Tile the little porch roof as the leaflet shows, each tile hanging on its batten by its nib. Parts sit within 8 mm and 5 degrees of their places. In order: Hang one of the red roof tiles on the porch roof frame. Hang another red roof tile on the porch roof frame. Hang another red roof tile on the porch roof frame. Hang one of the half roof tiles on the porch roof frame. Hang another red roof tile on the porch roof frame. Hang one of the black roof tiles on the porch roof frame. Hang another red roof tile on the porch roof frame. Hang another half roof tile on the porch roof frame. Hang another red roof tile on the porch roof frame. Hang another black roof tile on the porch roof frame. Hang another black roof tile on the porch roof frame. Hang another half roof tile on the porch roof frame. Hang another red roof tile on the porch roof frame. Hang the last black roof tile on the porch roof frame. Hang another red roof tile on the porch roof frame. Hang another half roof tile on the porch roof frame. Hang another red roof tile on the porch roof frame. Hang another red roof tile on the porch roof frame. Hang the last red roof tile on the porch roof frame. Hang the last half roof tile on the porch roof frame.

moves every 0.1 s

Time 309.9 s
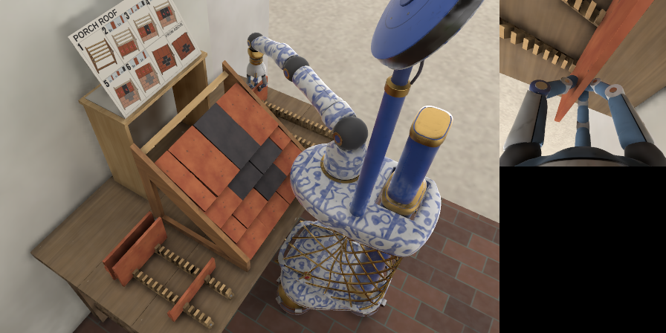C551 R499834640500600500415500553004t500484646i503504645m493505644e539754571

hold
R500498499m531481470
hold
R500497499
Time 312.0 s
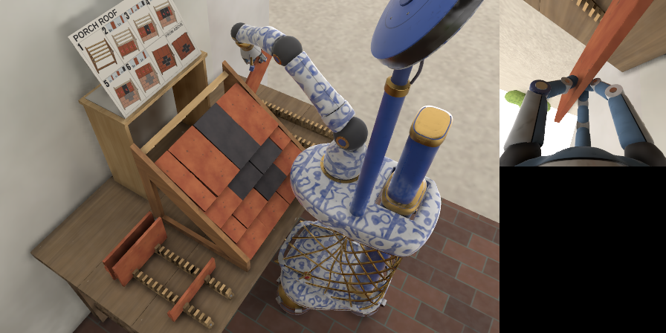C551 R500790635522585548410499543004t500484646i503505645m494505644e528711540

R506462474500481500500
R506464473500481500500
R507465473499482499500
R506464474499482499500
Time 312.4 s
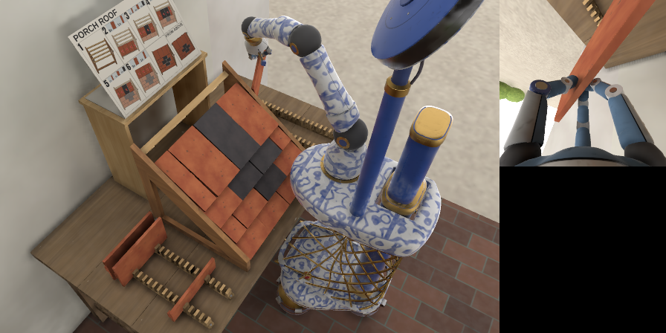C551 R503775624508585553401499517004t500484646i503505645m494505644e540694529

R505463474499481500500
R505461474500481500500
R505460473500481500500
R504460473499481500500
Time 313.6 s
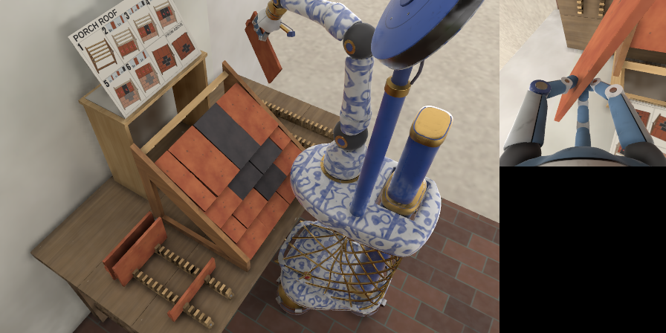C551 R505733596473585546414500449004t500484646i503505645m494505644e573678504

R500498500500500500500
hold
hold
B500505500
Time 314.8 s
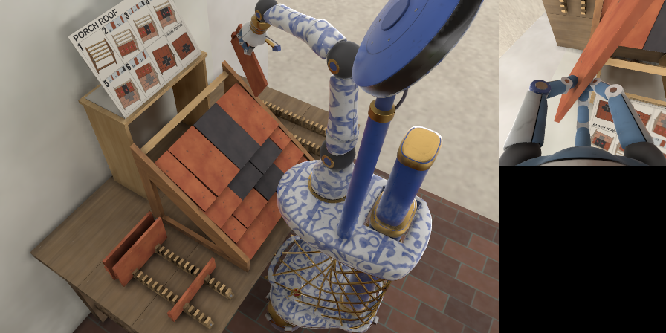C551 R492733575473585546414500449004t500484646i503505645m494505644e559678481

B500550500
B501548500
B501545500
B501540500
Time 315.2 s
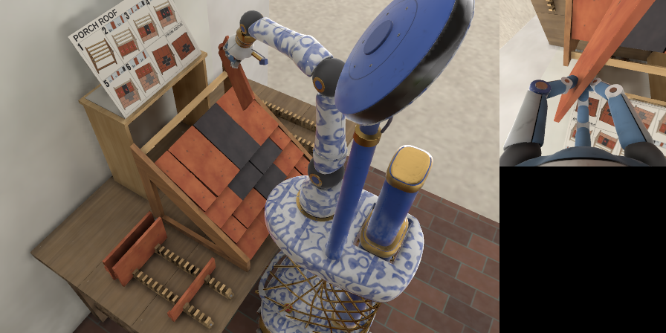C551 R481733557473585546414500449004t500484646i503505645m494505644e548678464

B500533500
B500525500
B500517500
hold
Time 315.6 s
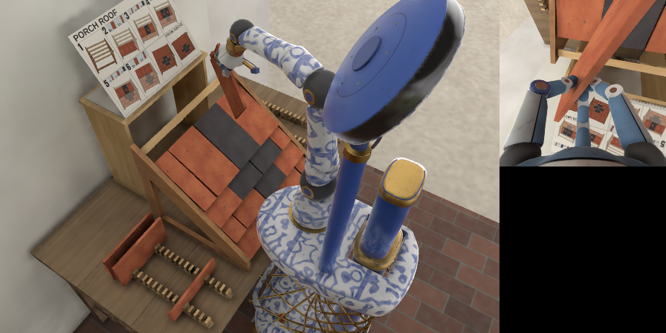C551 R474733545473585546414500449004t500484646i503505645m494505644e542678454

hold
hold
hold
hold
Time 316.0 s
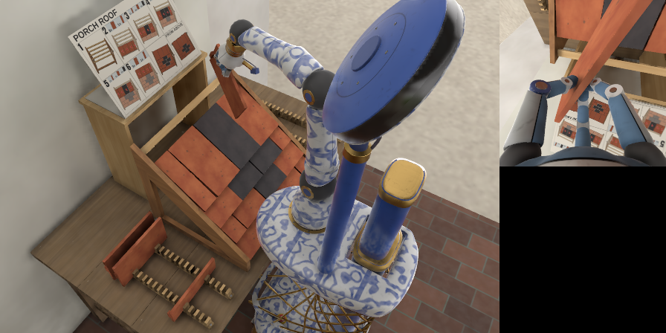C551 R474733546473585546414500449004t500484646i503505645m494505644e542678454

hold
hold
R498499492500496500500
R495500484500492500500
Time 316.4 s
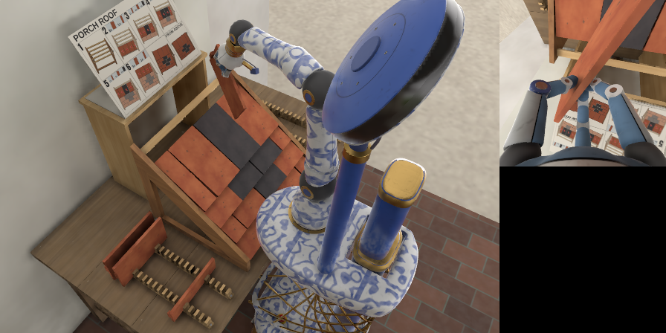C551 R473733545472585545415500448004t500484646i503505645m494504644e542678453

R492501476500489500500
R490502472500486500500
R489503470500484500500
R489503469500484500500
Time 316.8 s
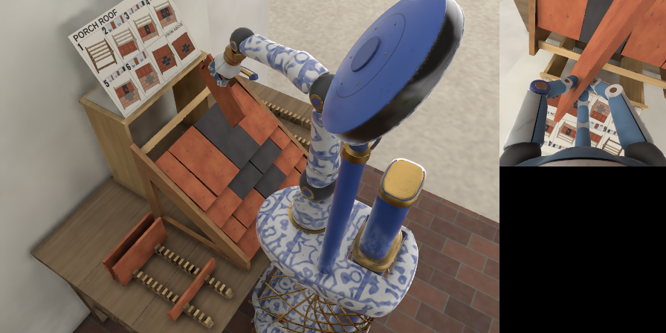C551 R469735533464585539426500432004t500484646i503505645m494505644e546677449

R489505469500484500500
R489508471500485500500
R489515477500487500500
R490520484500490500500
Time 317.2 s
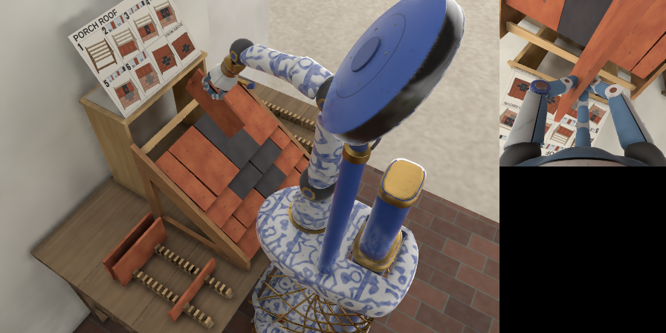C551 R464740521456584531443500418004t500484646i503505645m494505644e549677446

R493518491500494500500
R496512496
R499505498
hold
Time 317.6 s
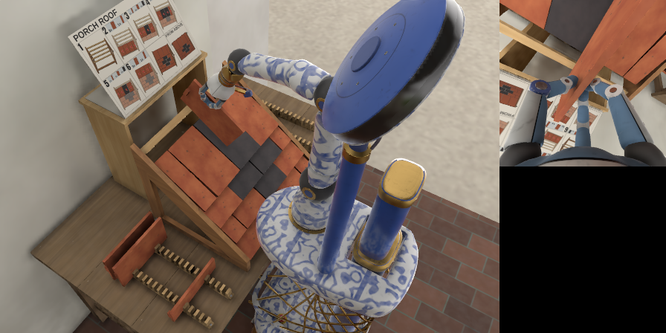C551 R461746519455584529447500415004t500484646i503505645m494504644e548677447

hold
R501498500
hold
hold
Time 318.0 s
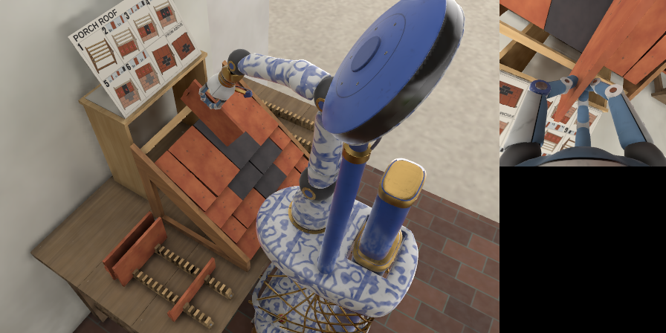C551 R461746519455585529447500415004t500484646i503505645m494505644e548677447

R501498500
R501499500
hold
hold
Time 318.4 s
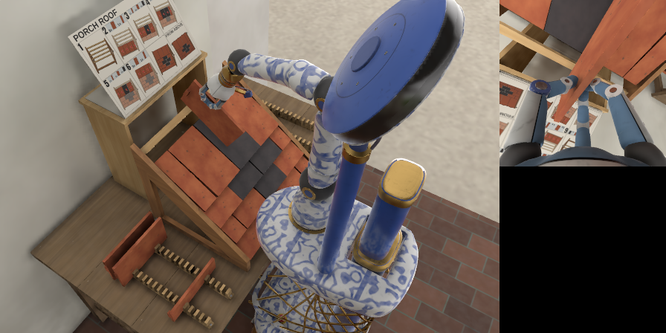C551 R462746519455585528447500415004t500484646i503505645m494505644e548677447

hold
R495506503501499499500
R491514507501498499500
R490515507
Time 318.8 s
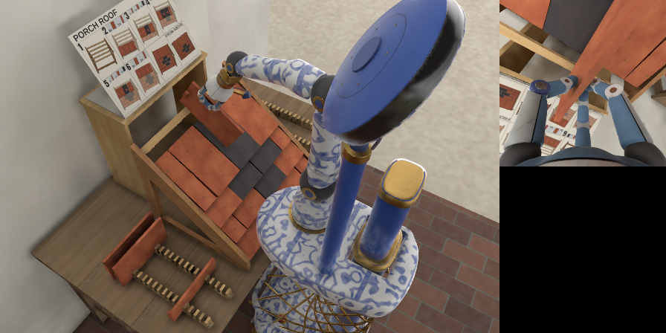C551 R459750521455585528448501414004t500484646i503505645m494505644e545678450

R494510503501500499500
R494505493506504496500
R491502485511508493500
R487501482513510492500
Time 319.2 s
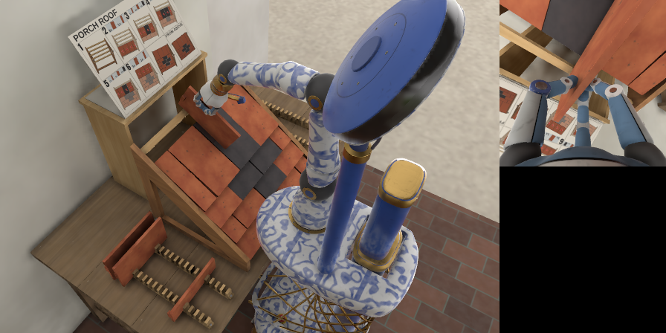C551 R456754519462585537444511418004t500484646i503505645m494504644e543678450

R486502483514510492500
R485503484514510492500
R484505484514510491500
R482507485514510491500
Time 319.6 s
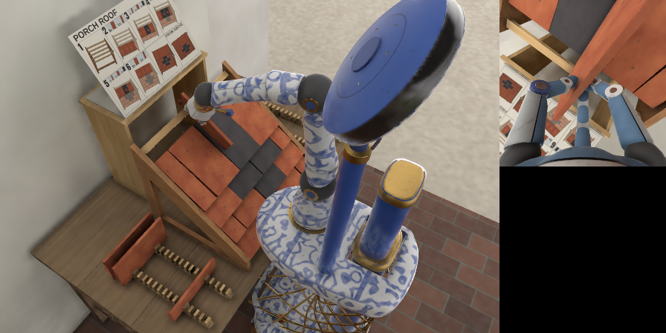C551 R451755512478579557436533431004t500484646i503505645m494504644e536678451

R480510485514510491500
R479513486514510492500
R478516487515510492500
R478519489515510491500
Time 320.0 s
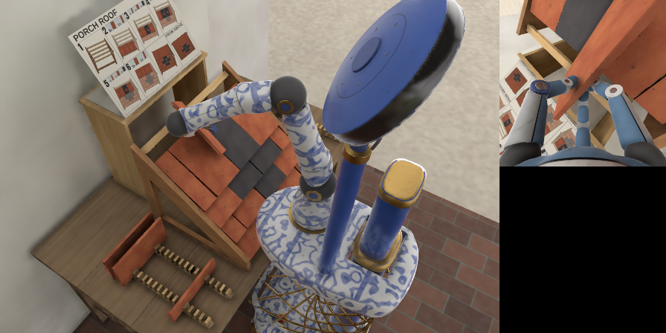C551 R443760507497567574432553449004t500485645i503505645m493505644e518683454

R478522491514509491500t500528482
R478524494514509492500
R480525497514510492500
R482527499513510492500
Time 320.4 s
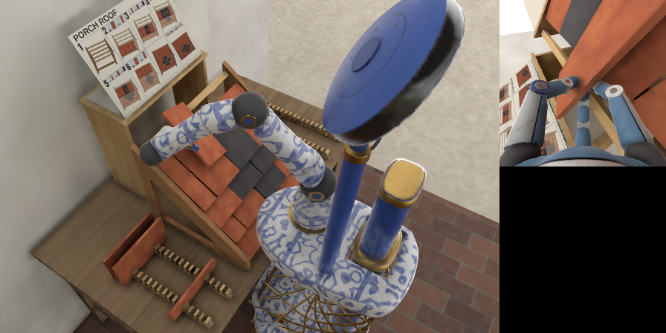C551 R434769504517550585433569472004t500486644i503506645m493506645e494697454

R485527500512508492500
R495519499508504495500t500526484i469477466
R503510497
R506504497t500525485
